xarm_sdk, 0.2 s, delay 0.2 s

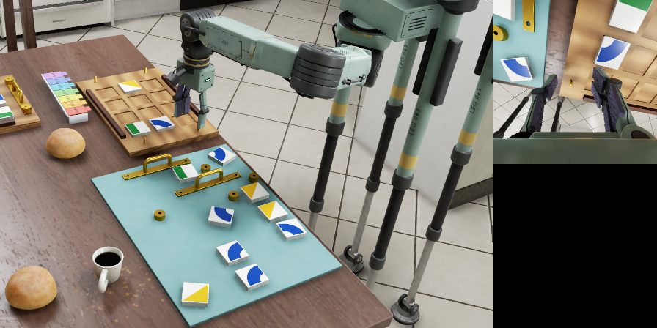R 573 -187 70, 0 0 -100, 18 -98 0, 60. Base. Camera 1369 1023 986, -51 -63 -59, -82 57 11
arm.set_servo_cartesian([572.7, -187.2, 69.7, 179.7, -0.2, 10.6])
arm.set_gripper_position(427)
base.move(0.0, 0.0, 0.0)

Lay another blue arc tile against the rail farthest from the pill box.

arm.set_servo_cartesian([559.8, -95.3, 63.4, 179.9, 0.0, 15.3])
base.move(-0.2, 0.1, 0.0)
